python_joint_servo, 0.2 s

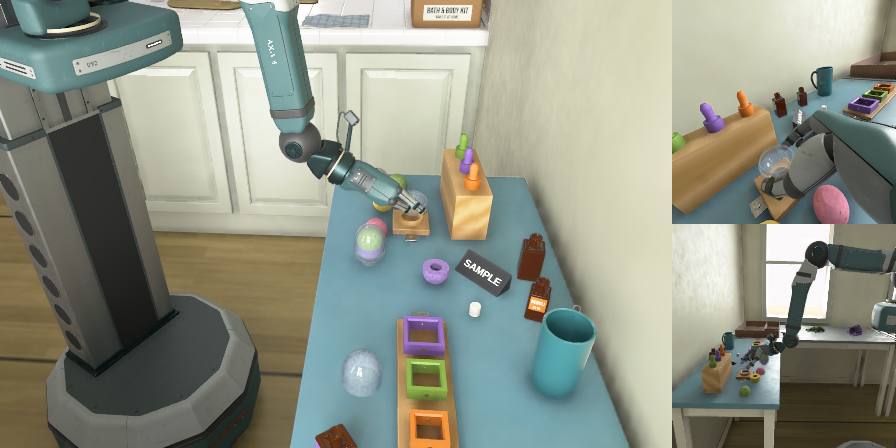R joints -20 73 99 -51 64, 636 245 59, 34 69 -63, 90 -44 -1, 33, tips 15 13 124, 15 78 126, 6 45 62. Torso joints 737. Camera 1026 -543 617, -48 67 -57, 82 57 -2
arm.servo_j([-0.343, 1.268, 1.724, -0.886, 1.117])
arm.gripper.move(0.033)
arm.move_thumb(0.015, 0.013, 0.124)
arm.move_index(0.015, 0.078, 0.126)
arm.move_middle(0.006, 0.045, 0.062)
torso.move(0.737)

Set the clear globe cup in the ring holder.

arm.servo_j([-0.348, 1.301, 1.699, -0.894, 1.118])
arm.gripper.move(0.018)
arm.move_thumb(0.016, 0.025, 0.123)
arm.move_index(0.016, 0.067, 0.124)
